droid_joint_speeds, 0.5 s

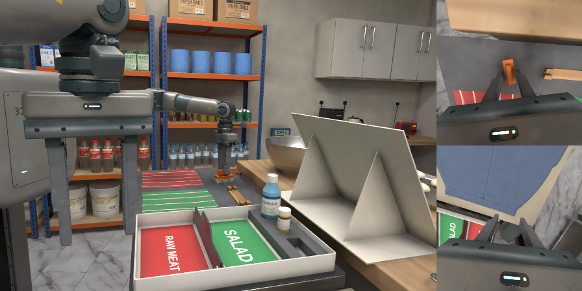R joints 106 59 -83 127 109 -101 -55, 450 -287 216, 0 0 -100, -82 -58 0, 61. L joints 120 86 -125 101 -89 85 52, 466 614 52, 0 0 -100, 61 -80 0, 39. Torso joints 654. Base. Camera 654 -593 387, -17 97 -18, 98 18 3

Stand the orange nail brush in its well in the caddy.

[0.00, 0.00, 0.00, 0.00, 0.00, 0.00, 0.00, 0.53, -0.01, -0.01, 0.00, -0.01, 0.00, 0.00, 0.00, 1.00, 0.000, 0.000, 0.000, 0.000]
